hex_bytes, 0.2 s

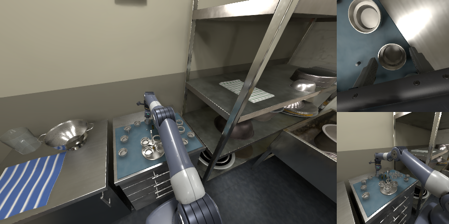R -172 625 703, -17 99 -2, -4 1 100, 66. Base. Camera 671, 0 61 79, 100 0 0

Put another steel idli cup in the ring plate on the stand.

7FB7FF847800800800674800800800
